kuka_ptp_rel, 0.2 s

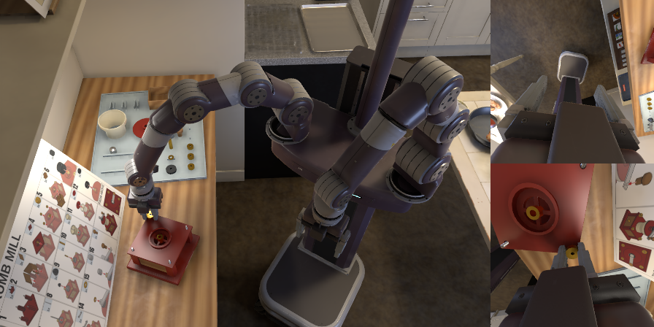R joints 38 50 29 69 -1 31 -67, 423 -469 112, 0 -1 -100, 50 -87 1, 23. L joints -25 7 16 117 0 40 25, 346 56 336, 0 0 -100, 0 -100 0, 94. Torso joints 880. Base. Camera 883 174 1292, -53 -33 -78, -53 85 0

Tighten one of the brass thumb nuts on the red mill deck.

R: PTP_REL {A1 0.29, A2 -0.06, A3 0.11, A4 -0.03, A5 1.06, A6 -0.11, A7 23.22}
R: GRIP(18.8)
